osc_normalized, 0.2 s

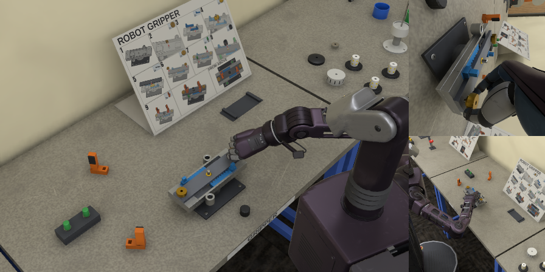R 496 0 78, 68 18 -71, -24 97 0, 13, tips 11 22 104, 12 56 105, 6 38 52, -9 36 47, -18 35 43. Base. Camera -331 447 1046, 66 -29 -70, -40 -92 0

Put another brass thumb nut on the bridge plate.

[0.003, 0.004, -0.002, 0.000, 0.002, -0.238, 1.00, 0.000, 0.000, 0.000, 0.000, 0.000, 0.000, 0.000, 0.000, 0.000, 0.000, 0.000, 0.000, 0.000, 0.000, 0.000, 0.000, 0.000, 0.000]
